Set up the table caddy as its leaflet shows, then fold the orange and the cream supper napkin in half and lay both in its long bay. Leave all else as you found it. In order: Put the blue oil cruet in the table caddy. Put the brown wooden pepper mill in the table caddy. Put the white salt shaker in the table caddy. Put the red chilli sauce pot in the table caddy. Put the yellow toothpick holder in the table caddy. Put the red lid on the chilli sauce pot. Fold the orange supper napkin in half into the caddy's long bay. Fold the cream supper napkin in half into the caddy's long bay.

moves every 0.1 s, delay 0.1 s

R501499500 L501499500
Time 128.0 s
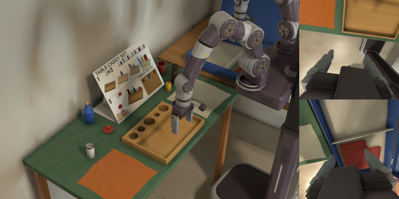C539 R628818791500600500563500577094e649704757 L536818600500600500563500577094e573704619

B501504500
B502514500
B504528500
B507541501
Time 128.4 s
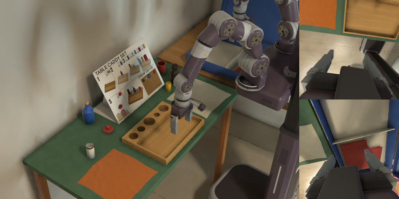C539 R625819788499600500563501577094e644704753 L533817597499600499563501577094e569704615

R496498495 B508551501
B509556501
B509558501
B509556501
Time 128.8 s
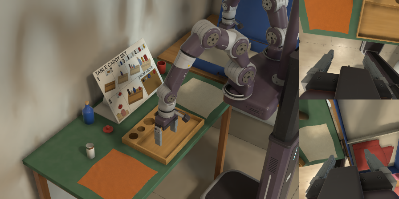C539 R604818770500600500563500578094e626704737 L513818579500600500563500578094e551704598

B508551501
B507541501
B505530500
B503517500
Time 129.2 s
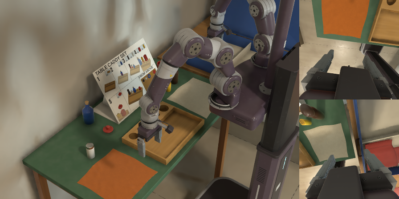C539 R590818757500600500563500578094e611704725 L499818566500600500563500578094e537704586

B503508500
B508508500
B517517500
B527528499
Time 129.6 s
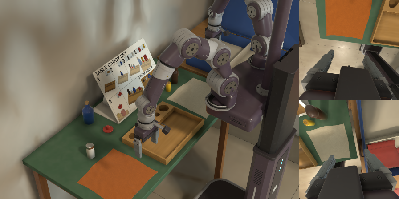C539 R586819757499600500563501578094e605704723 L496817565499600500563501578094e530704584

B535536499
B539541499
B541542499
B541542499
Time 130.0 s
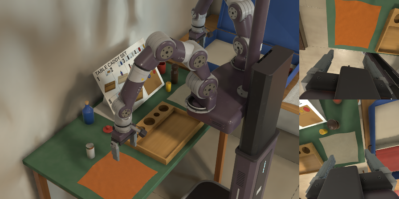C539 R560818753500600500563500577094e582704720 L469818562500600500563500578094e506704581

B537538500
B531532500
B523524500
B514515499
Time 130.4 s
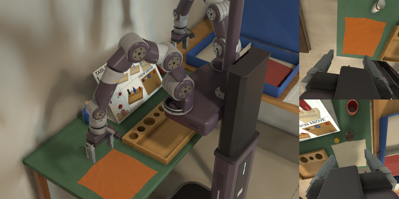C539 R540819751500600500563500577094e562704718 L449818560500600500563500578094e487704579

hold
hold
hold
hold
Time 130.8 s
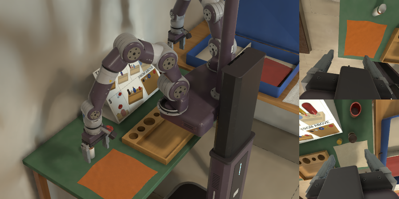C539 R540818751500600500563500577094e560704717 L449817560499600500563500577094e485704579

hold
hold
hold
hold
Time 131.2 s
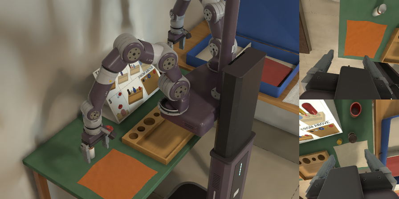C539 R539819751500600500563500577094e560704718 L447818560500600500563500577094e484704579

hold
L500500509
L497503519500501500500
L494505530500503500500
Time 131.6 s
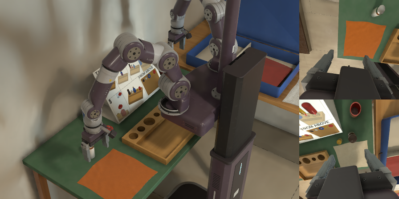C539 R539818750500600500563500577094e560704717 L447819564500600500564500577094e484704581

L492505540500505500497
L491506546500508500500
L491507549501511500497
L491508550501513500500
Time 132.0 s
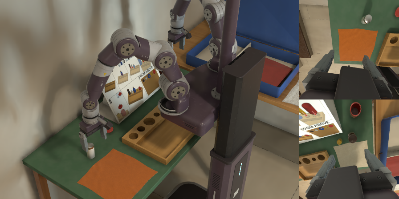C539 R539819751500600500563500577094e560704717 L442822583500600499572500569089e479706591

L490508551501515500500
L490507551501515500500
L490507551501515501496
L491507550501515501500
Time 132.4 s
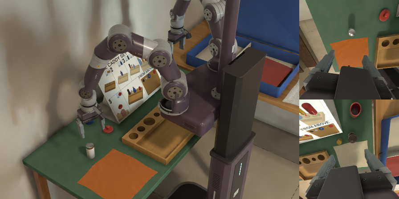C539 R539818751500600500563500577094e560704717 L438825606500600499586500551085e475709604

L490508551501515500500
L490508551501515500500
L490507550501515500500
L489507551502515501500
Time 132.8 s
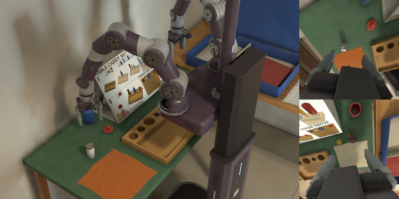C539 R539819751500600500563500577094e560704717 L433829628501600499595500531085e471714617

L489508551502515501500
L490507550501515500500
L490507551501515500500
L489508551501513501500
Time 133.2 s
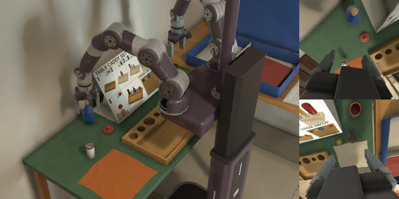C539 R539819751500600500563500577094e560704717 L428833651501600499600499508085e469722630

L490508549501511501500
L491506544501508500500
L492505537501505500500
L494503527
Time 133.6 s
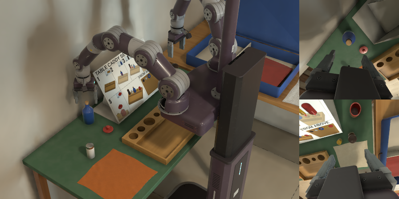C539 R539819751500600500563500577094e560704717 L424836670501600499600499496085e467733641

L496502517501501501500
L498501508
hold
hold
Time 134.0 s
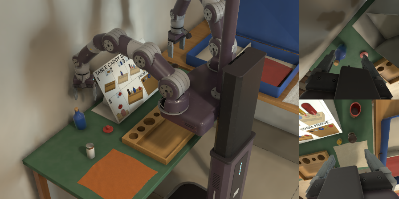C539 R539819751500600500563500577094e560704717 L423837675500600500600500495085e467736643

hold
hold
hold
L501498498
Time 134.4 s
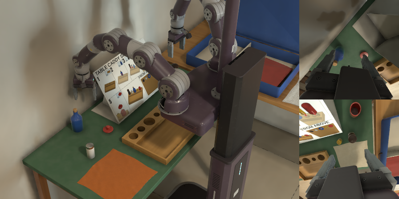C539 R539819751500600500563500577094e560704717 L423837675500600500600500495085e467736643

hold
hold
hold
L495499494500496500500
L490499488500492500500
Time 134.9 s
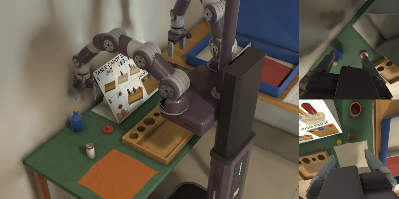C539 R539819751500600500563500577094e560704717 L423837674500600500600500496085e467735643

L489499486500488500500
L490499486500485500500
L490499487500485500500
L490499488500485500500
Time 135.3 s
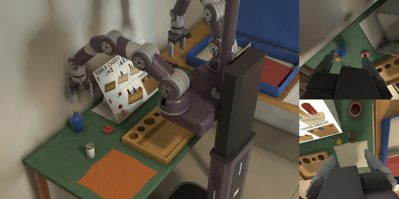C539 R539819751500600500563500577094e560704717 L418837669500600500599500515085e464736639

L490499487500484500500
L491499487500485500500
L490499487500488501500
L491499488500492501500
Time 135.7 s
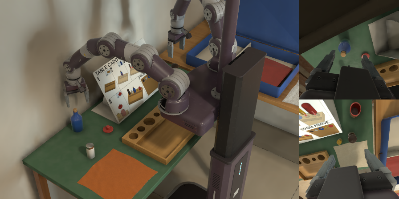C539 R539819751500600500563500577094e560704717 L413837663501600500593499538085e461738636

L495499493500496500500
L499499497
hold
hold
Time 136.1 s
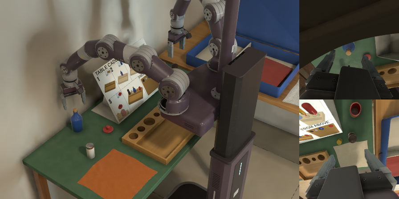C539 R539819751500600500563500577094e560704717 L411837661500600500590500543085e461738635

hold
hold
L501499500
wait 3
L501508498
L500519498
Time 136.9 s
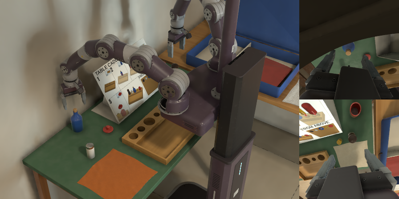C539 R539819751500600500563500577094e560704717 L411838661500600500591500542085e460739635

L500530498
L500537499
L501538499
L501533499
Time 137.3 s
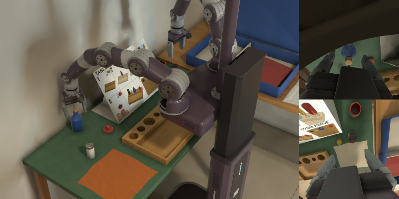C539 R539819751500600500563500577094e560704717 L411853660501600500590499543085e458751636

L501524499
L501515499500500501460
L501508500500500501460
L501503500500500500460
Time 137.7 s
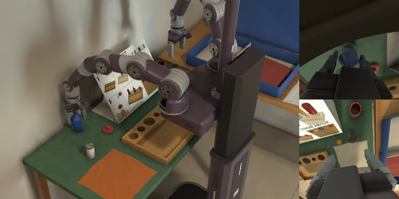C539 R539818751500600500563500577094e560704717 L411861660500600500591500543056e457758636

L501502500500500500490
L501502500500500500490
L501502500500500500490
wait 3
L502493500
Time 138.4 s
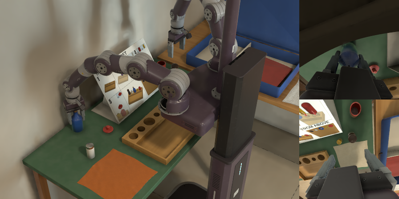C539 R539819751500600500563500577094e560704717 L411861660500600500591500542056e457759636

L505483500
L515473499500499501500
L528471497500498500500
L541474497500495500500
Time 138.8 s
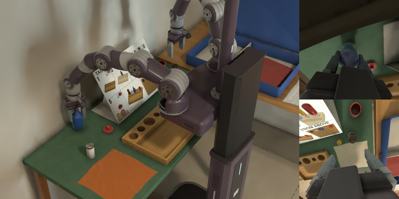C539 R539819751500600500563500577094e560704717 L415854660499600500590501543056e460745637

L550480497500492499500
L554485497500491499500
L555488497500490499500
L555491497500490499500
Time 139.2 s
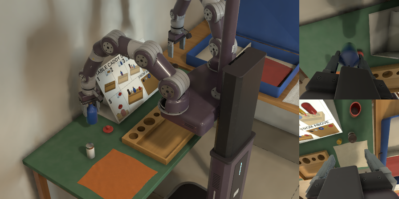C539 R539819751500600500563500577094e560704717 L436847659499600500584501554056e471729638

L555495498500490499500
L556498501500489499500
L556499503500489499500
L556499504500490499500
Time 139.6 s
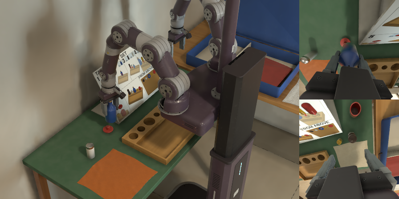C539 R539819751500600500563500577094e560704717 L460845660499600500574501567056e482722643

L556500504500490499500
L555501505500490499500
L554501505500491499500
L549501504500494499500
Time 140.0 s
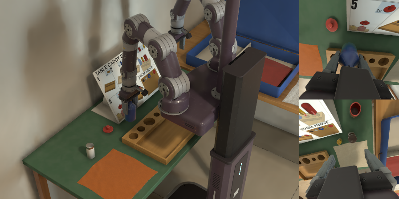C539 R539819751500600500563500577094e560704717 L484846662499600500563500577056e495720650

L542503503500496499500
Re500500501 L530504503e522505505
Re500500502 L518504501e516506499
L509501500e509503499
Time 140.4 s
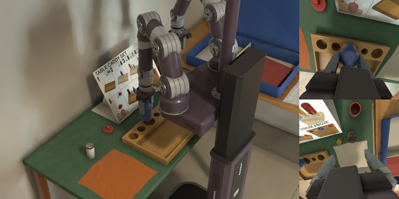C539 R539819751500600500563500577094e560704718 L500848664500600500559500580056e505722653

Le503500500
hold
hold
hold
